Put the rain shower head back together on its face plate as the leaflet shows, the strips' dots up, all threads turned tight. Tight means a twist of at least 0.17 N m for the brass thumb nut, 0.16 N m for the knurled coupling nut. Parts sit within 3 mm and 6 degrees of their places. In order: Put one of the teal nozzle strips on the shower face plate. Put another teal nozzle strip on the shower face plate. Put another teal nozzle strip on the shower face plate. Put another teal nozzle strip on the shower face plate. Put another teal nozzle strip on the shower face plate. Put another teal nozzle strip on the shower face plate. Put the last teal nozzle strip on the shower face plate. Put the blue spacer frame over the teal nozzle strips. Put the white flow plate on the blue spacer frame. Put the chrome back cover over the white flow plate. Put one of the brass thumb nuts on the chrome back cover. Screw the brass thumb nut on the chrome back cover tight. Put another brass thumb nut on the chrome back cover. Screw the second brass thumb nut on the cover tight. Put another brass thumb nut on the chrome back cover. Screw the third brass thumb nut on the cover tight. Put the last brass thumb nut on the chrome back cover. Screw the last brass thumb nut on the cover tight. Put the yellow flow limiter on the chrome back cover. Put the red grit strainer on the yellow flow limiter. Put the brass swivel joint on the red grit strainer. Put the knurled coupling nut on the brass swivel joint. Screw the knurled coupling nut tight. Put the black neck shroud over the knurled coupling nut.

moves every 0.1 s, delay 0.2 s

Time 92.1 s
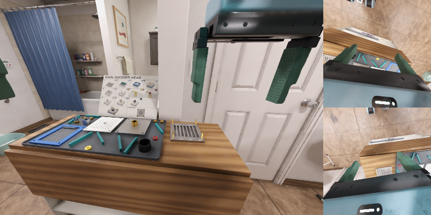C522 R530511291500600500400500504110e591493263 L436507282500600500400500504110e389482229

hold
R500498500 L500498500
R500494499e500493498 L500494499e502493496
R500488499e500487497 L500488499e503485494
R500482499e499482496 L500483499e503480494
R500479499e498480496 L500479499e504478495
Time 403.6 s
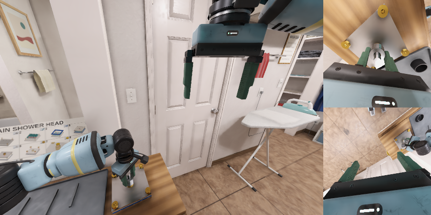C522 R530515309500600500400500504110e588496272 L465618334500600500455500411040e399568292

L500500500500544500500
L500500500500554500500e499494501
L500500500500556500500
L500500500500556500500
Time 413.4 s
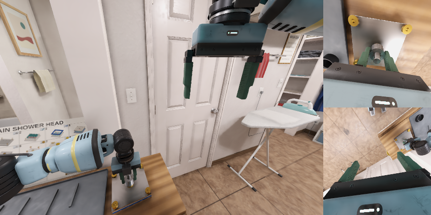C522 R530515309500600500400500504110e588496272 L465619334500600500595500530040e399562293

L500500500500507500500
L500500500500506500500
hold
hold
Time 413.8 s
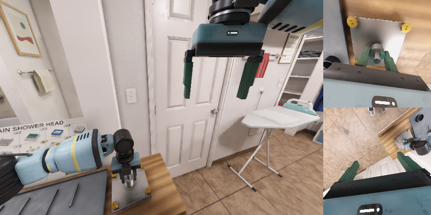C522 R530515309500600500400500504110e588496272 L465619334500600500597500524040e399562293

L500500500500501500510
hold
hold
hold
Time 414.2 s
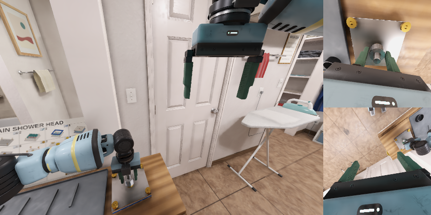C522 R530515309500600500400500504110e588496272 L465619334500600500597500523050e399562293

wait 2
L500490500
L499478499500499500517
L497468496500495500500
L493466492500488500500e490482496
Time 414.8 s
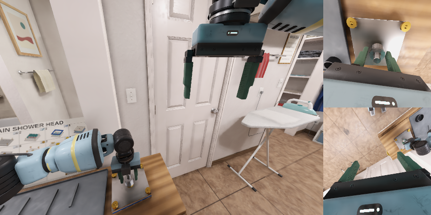C522 R530515309500600500400500504110e588496272 L465617334500600500597500523050e399561293

L485478482500475500500e481487490
L477493472500462500500e472496483
L473500468499456500500e468501478
L472500468499456500500e469501476
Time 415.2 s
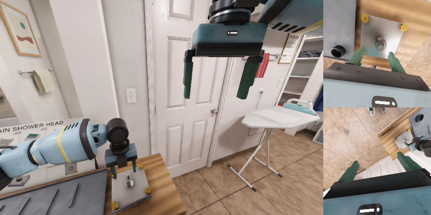C522 R530515309500600500400500504110e587496272 L461605329500600501591500542067e394555291

L473500467499456500500e470500474
L474500467500456500500e471500473
L474500468500455500500e472499471
L473501468499455500500
